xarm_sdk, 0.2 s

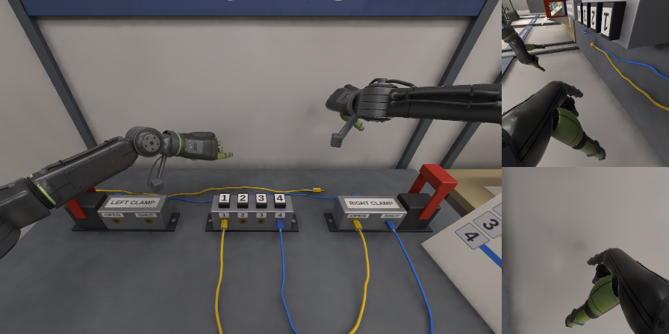R 716 -276 258, 58 -50 -65, 77 60 22, 71, tips 15 -12 123, 15 104 124, 6 44 74, -10 40 66, -21 39 59. L 674 122 154, 81 -7 -58, 9 100 0, 72, tips 15 12 123, 15 -106 124, 7 -43 74, -10 -40 66, -21 -39 59. Base. Head 0 37. Camera 110 1 532, 79 0 -61, 0 -100 0
right.set_servo_cartesian([716.5, -276.2, 257.9, 161.1, 47.0, 113.8])
right.set_gripper_position(631)
right.move_thumb(14.8, -12.4, 122.7)
right.move_index(15.0, 104.1, 124.2)
right.move_middle(6.3, 43.6, 73.9)
right.move_ring(-9.6, 39.9, 65.6)
right.move_little(-20.9, 39.0, 59.2)
left.set_servo_cartesian([674.1, 122.0, 153.6, 179.6, 54.3, 174.5])
left.set_gripper_position(634)
left.move_thumb(15.3, 12.2, 123.0)
left.move_index(14.9, -105.6, 123.6)
left.move_middle(6.6, -43.2, 74.4)
left.move_ring(-9.6, -40.4, 65.9)
left.move_little(-21.4, -39.1, 59.5)
base.move(0.0, 0.0, 0.0)
head.move(-0.1, 37.3)

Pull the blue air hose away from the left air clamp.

right.set_servo_cartesian([697.8, -292.1, 223.5, 165.1, 31.6, 105.3])
right.set_gripper_position(632)
right.move_thumb(15.2, -12.5, 123.0)
right.move_index(14.9, 105.8, 123.5)
right.move_middle(6.3, 43.6, 74.0)
right.move_ring(-9.6, 39.9, 65.4)
right.move_little(-20.6, 39.0, 59.0)
left.set_servo_cartesian([674.5, 120.8, 153.3, 179.5, 54.4, 174.4])
left.set_gripper_position(630)
left.move_thumb(15.4, 12.4, 123.2)
left.move_index(15.0, -105.3, 123.5)
left.move_middle(6.6, -43.3, 74.6)
left.move_ring(-9.6, -40.4, 66.0)
left.move_little(-21.2, -39.1, 59.5)
base.move(0.1, 0.0, 0.0)
